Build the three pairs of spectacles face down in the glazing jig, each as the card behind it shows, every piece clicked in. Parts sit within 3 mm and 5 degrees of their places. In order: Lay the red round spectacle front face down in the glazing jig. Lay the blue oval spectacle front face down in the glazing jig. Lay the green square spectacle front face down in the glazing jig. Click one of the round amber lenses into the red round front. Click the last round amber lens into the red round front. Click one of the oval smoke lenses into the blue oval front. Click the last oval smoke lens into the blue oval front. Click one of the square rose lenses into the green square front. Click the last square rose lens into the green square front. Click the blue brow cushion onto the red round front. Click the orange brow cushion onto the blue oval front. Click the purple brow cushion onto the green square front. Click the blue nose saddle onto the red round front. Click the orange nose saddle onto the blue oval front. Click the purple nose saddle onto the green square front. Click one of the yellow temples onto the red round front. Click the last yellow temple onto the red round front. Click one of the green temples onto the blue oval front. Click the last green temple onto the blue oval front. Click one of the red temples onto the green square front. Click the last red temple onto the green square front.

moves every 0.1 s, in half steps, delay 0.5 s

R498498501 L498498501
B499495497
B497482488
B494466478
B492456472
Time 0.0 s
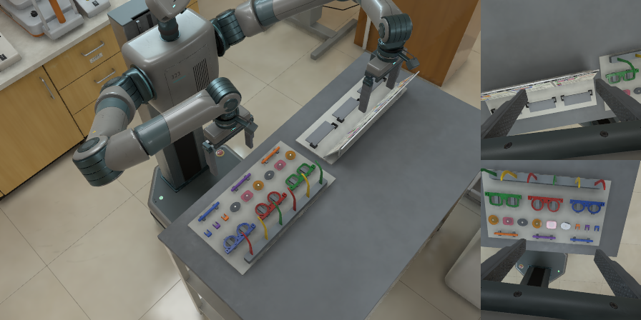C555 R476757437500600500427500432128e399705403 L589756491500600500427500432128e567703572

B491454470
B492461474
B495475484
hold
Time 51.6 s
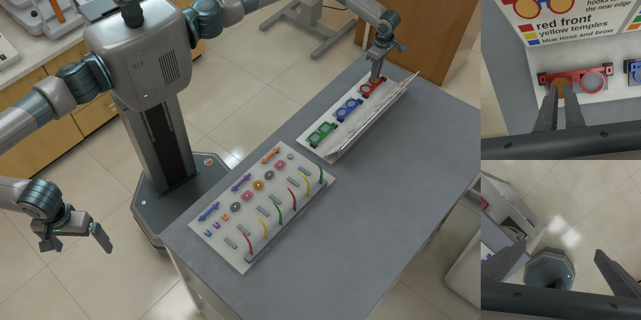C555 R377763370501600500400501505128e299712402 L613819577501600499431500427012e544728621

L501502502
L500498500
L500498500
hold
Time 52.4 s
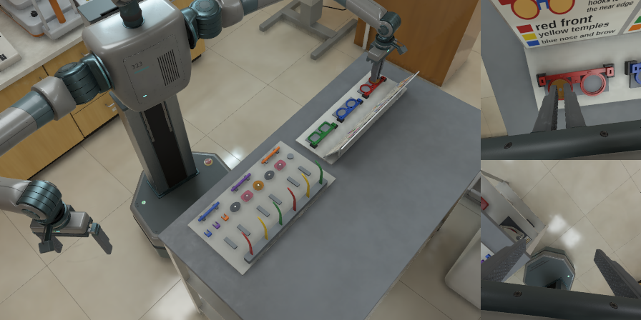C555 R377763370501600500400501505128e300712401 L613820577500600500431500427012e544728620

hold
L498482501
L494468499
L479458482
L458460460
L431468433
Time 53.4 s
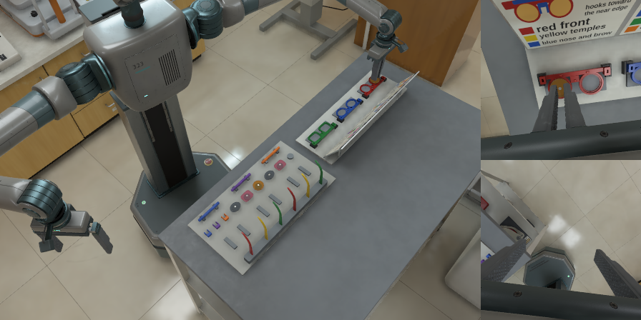C555 R377763370501600500400501505128e299712402 L613816575500600500431500427012e543728622

L390498395
L390500395
L390500395
L390498395
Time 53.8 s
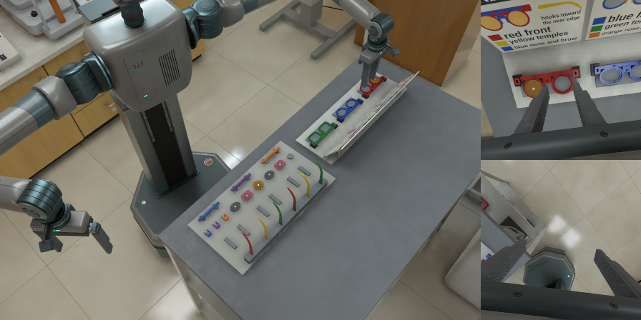C555 R377763370501600500400501505128e300712402 L600813562501600500431501427046e542727623

Re502502499 L390498395e533502441
L390498395e537502429
L390498395e539500420
L393498395e540502410
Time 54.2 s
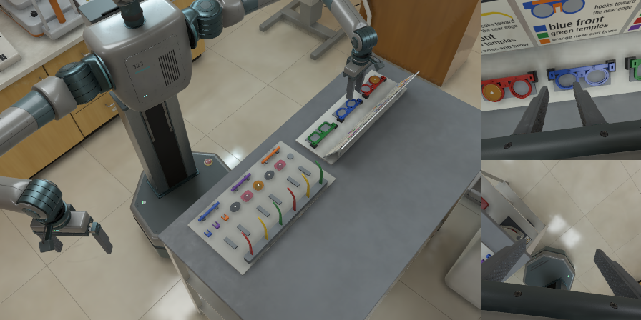C555 R377763370501600500400500505128e300712402 L583813546501600500431501427046e545728619

L393498395e540502403
L391498396
L390498395
L390498395
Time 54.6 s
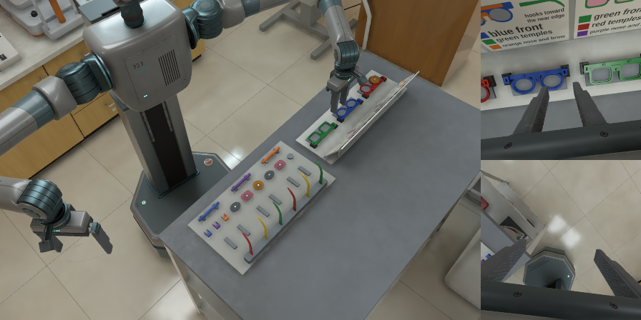C555 R377763370501600500400501505128e300712402 L566813529501600500431501427046e550728609

L391498396
L391498396
L391500396e516506354
L391500396
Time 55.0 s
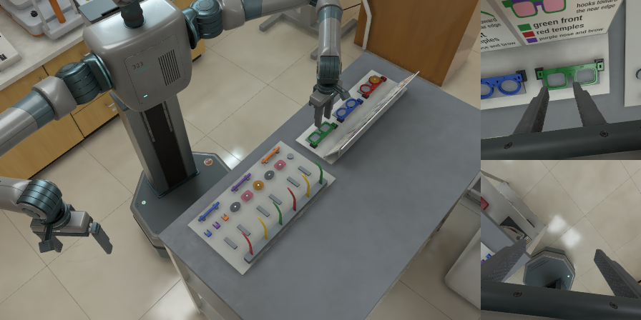C555 R377763370501600500400501505128e300712402 L550813513501600500431501427046e556729594

L393498395
L391498396
L391498396
L391498396e472512345
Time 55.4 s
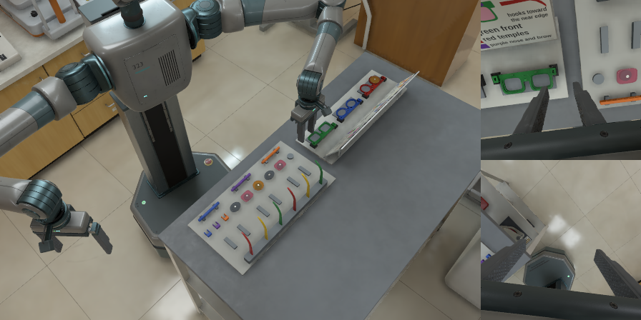C555 R377763370501600500400501505128e299712402 L533813496501600500431501427046e560731572

L393500395e463510346
L399504401e459508358
L405510411
L425516431
